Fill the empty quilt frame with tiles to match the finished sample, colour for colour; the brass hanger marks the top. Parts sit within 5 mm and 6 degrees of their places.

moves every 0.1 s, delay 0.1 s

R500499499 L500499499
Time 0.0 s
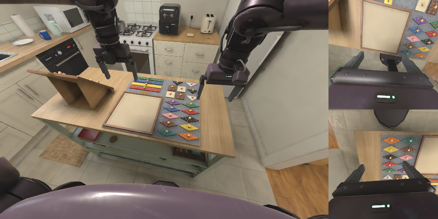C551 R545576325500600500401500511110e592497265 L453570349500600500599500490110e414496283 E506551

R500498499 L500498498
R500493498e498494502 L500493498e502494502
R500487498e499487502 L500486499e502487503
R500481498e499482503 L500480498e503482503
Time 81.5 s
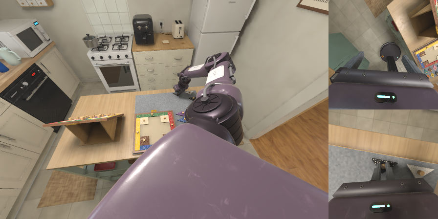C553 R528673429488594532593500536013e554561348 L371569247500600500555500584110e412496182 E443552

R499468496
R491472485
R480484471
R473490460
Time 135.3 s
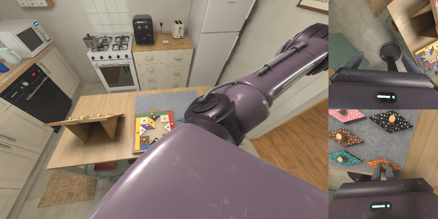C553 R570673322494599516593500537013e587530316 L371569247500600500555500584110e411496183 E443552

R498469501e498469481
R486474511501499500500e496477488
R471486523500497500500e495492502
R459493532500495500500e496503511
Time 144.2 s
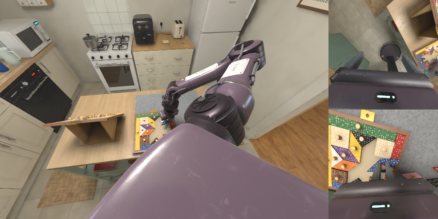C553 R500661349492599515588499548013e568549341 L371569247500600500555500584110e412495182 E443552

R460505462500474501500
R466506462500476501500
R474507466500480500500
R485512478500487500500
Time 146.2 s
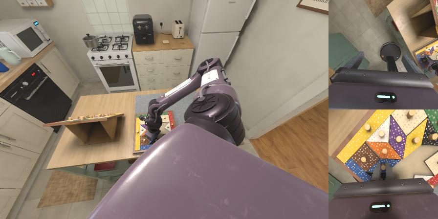C553 R478672327486598510551499586013e548567350 L371569247500600500555500584110e412495182 E443552

hold
hold
hold
hold
R501489499499502500500
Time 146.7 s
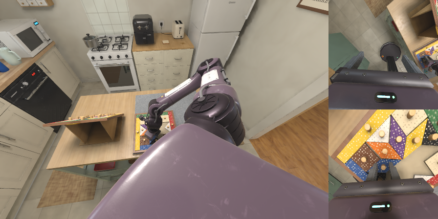C553 R478672327485598510551499586032e548567350 L371569247500600500555500584110e412495182 E443552

R504479501499504499500
R516480512499506498500
R530487524498507497500
R543491530498508497500
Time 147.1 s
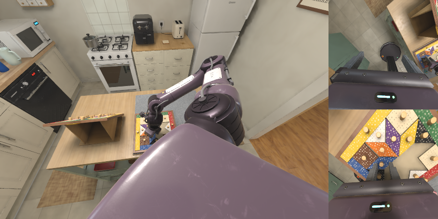C553 R481666329488599509556500583032e552563349 L371569247500600500555500584110e412495182 E443552

R551493531498509497500
R555496527497509497500
R557500521497510497500
R559503514497510497500
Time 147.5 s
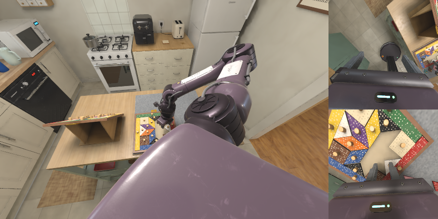C553 R501663342493600506566500575032e567549342 L371569247500600500555500584110e412495182 E443552

R559505508497509497500
R554507503497509497500e515483484
R546509499498508498500
R535508497498506499500
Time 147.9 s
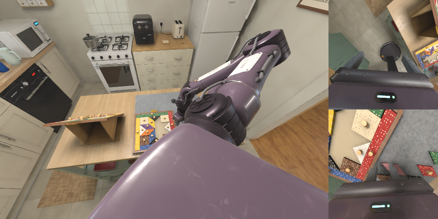C553 R527665347498600502577500564032e576538334 L371569247500600500555500584110e412495182 E443552

R524505496499503499500
R512502497500501499500
hold
R500500499
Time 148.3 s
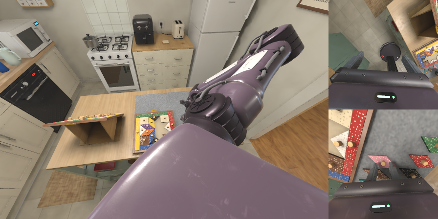C553 R538668346500600500580500560032e577535331 L371569247500600500555500584110e411495182 E443552

hold
R500501499
R500508498
R500514498500501500476
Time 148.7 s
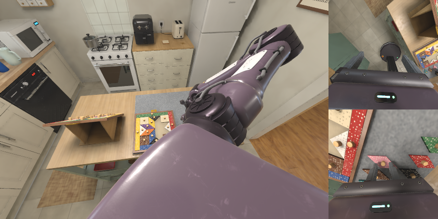C553 R538668346500600500580500560032e577536332 L371569247500600500555500584110e412495182 E443552

R500512499
R500506499
R501502498
hold
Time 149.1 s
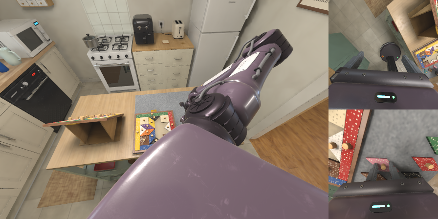C553 R538673346500600500581500559031e575539334 L371569247500600500555500584110e412495182 E443552

hold
hold
hold
hold
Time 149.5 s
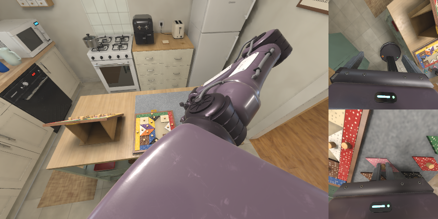C553 R538674346500600500581500559013e575539334 L371569247500600500555500584110e412495182 E443552

R500483499
R498468499500501500500
R487472498500508500500
R474484497500517500500
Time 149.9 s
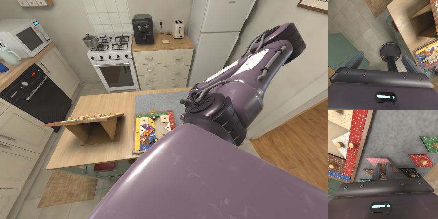C553 R537665346500600500582500557013e577535331 L371569247500600500555500584110e412495182 E443552

R463490497500523500500
R458492495500526500500
R457494491500527500500
R459496488500527500500
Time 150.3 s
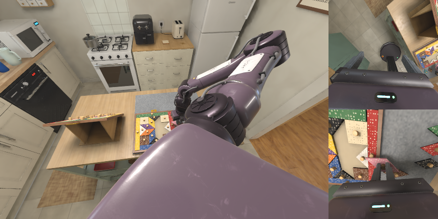C553 R520661345500600500597500525013e575539334 L371569247500600500555500584110e412495183 E443552

R461498484500527500500
R462501481500527500500
R464503478500528500500
R465505477500527500500
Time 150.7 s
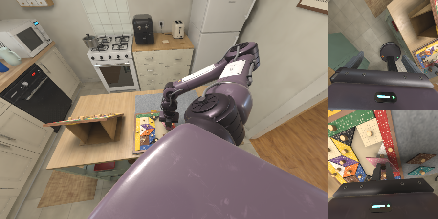C553 R503661338500600500599500483013e567549342 L371569247500600500555500584110e412495182 E443552

R470506477500524500500
R476507479501521500500
R485512486501514500500e477515508
R494516492500507500500
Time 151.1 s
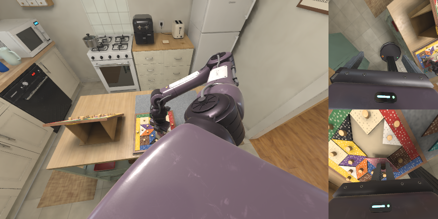C553 R491665329500600501587500451013e555560348 L371569247500600500555500584110e412495182 E443552

R499511497
hold
hold
hold
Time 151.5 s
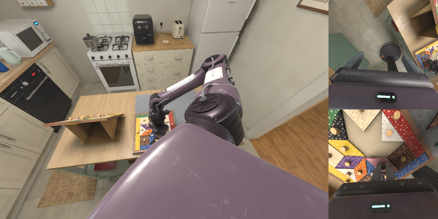C553 R490669328500600501585500448013e551563349 L371569247500600500555500584110e412495182 E443552

R500501499
R499503499500501500500
R500505499
R500506498
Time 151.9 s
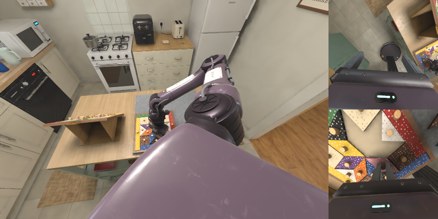C553 R489670328500600500585500447013e551563349 L371569247500600500555500584110e412495182 E443552

R500505497
R500503496
R500501497
R500500498
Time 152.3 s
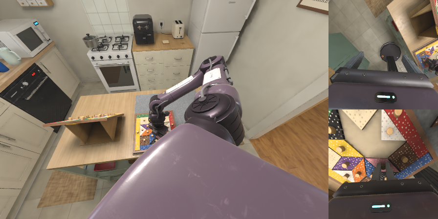C553 R489672328500600500585500447013e550564349 L371569247500600500555500584110e412495182 E443552

hold
hold
R500499498500500500519
hold
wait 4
